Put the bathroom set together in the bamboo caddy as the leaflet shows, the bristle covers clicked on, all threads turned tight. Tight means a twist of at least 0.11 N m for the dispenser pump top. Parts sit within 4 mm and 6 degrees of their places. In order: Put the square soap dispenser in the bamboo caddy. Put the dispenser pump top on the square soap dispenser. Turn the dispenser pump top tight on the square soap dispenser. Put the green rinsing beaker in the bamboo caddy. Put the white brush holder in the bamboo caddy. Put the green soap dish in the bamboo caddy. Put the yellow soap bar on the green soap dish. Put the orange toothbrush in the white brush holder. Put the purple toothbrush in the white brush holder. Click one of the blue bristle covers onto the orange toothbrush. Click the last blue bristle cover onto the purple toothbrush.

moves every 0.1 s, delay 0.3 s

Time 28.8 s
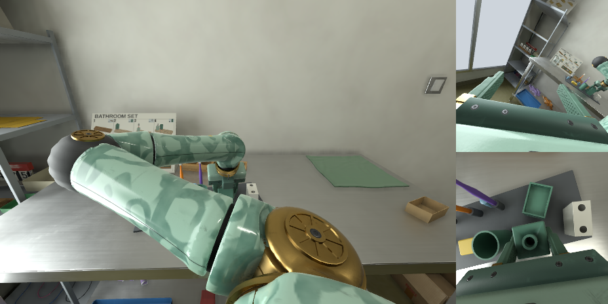C523 R496591384493591542599501516052e447529313 L407563156446512584579473555110e494599110 E425523

R491485537501508500500
R488497545501509500500
R487504547501510500500
R488506547501510500500
R488506546502509500500
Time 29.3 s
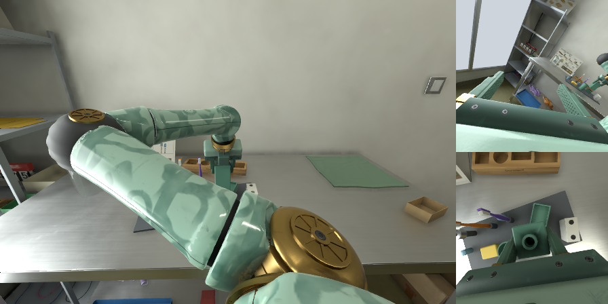C523 R493576396497591542600500507052e450525318 L407563156446512584579473555110e495599110 E425523

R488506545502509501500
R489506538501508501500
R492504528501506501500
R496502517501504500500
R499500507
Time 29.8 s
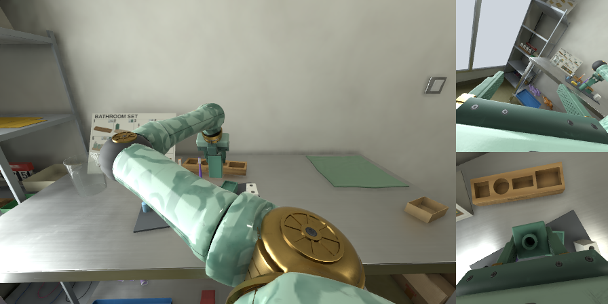C523 R487579419504591542600500491052e455535330 L407563156446512584579473555110e495599110 E425523

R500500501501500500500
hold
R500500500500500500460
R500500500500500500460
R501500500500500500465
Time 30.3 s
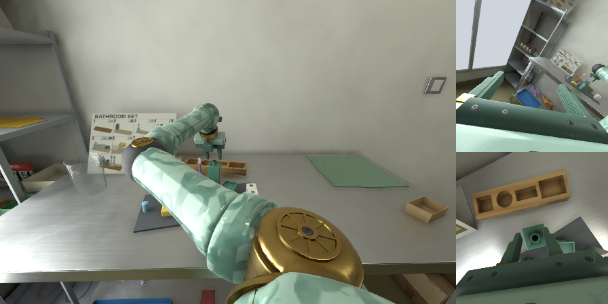C523 R485580427507590543599500484042e458539335 L407563156446512584579473555110e494599110 E425523

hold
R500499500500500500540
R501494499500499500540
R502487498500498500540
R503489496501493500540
